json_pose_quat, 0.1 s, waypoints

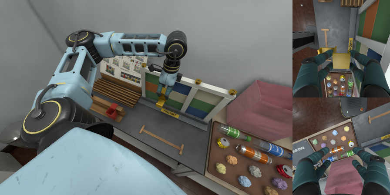R 435 -276 360, 1 0 -100, 14 99 0, 55, tips 19 -36 131, 19 35 131, -19 36 131, -19 -36 131. L 422 183 289, 0 1 -100, 98 22 0, 34, tips 19 26 130, 19 -25 131, -19 -25 131, -19 25 131. Base. Head 39 52. Camera 112 47 664, 48 39 -79, 63 -78 0
{"right": {"position": [0.435, -0.276, 0.360], "rotation": [0.003, 0.072, 0.997, 0.001], "gripper": 0.055, "thumb": [0.019, -0.036, 0.131], "index": [0.019, 0.035, 0.131], "middle": [-0.019, 0.036, 0.131], "ring": [-0.019, -0.036, 0.131]}, "left": {"position": [0.422, 0.183, 0.289], "rotation": [0.004, -0.625, -0.781, -0.002], "gripper": 0.034, "thumb": [0.019, 0.026, 0.130], "index": [0.019, -0.025, 0.131], "middle": [-0.019, -0.025, 0.131], "ring": [-0.019, 0.025, 0.131]}, "base": [0.000, 0.000, 0.000], "head": [0.683, 0.903]}

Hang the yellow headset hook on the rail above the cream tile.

{"right": {"position": [0.435, -0.277, 0.360], "rotation": [0.003, 0.072, 0.997, 0.002], "gripper": 0.056, "index": [0.019, 0.036, 0.131]}, "left": {"position": [0.450, 0.121, 0.307], "rotation": [-0.002, -0.612, -0.791, 0.000], "gripper": 0.020, "thumb": [0.019, 0.020, 0.129], "index": [0.019, -0.014, 0.128], "middle": [-0.019, -0.014, 0.128], "ring": [-0.019, 0.014, 0.128]}}
